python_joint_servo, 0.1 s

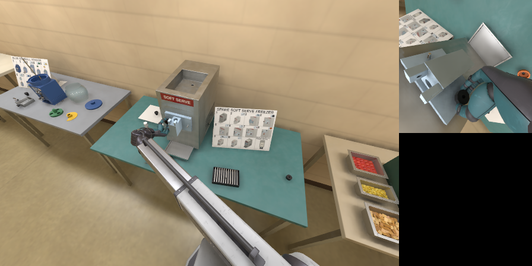R joints -63 79 293 -64 -69 -108, 607 645 267, 99 6 13, 14 -29 -95, 30, tips 14 23 122, 23 67 123, 7 67 122, -9 31 78, -19 32 70. Torso joints 704. Base. Head 21 48. Camera 26 202 961, 62 24 -75, 36 -93 0
arm.servo_j([-1.101, 1.387, 0.293, -1.119, -1.197, -1.890])
arm.gripper.move(0.030)
arm.move_thumb(0.014, 0.023, 0.122)
arm.move_index(0.023, 0.067, 0.123)
arm.move_middle(0.007, 0.067, 0.122)
arm.move_ring(-0.009, 0.031, 0.078)
arm.move_little(-0.019, 0.032, 0.070)
torso.move(0.704)
base.move(0.000, 0.000, 0.000)
head.move(0.370, 0.846)

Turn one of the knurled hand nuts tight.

arm.servo_j([-1.089, 1.393, 0.274, -1.084, -1.067, -1.688])
arm.gripper.move(0.013)
arm.move_thumb(0.016, 0.037, 0.119)
arm.move_index(0.023, 0.064, 0.122)
arm.move_middle(0.007, 0.064, 0.121)
arm.move_ring(-0.008, 0.030, 0.074)
arm.move_little(-0.018, 0.032, 0.067)
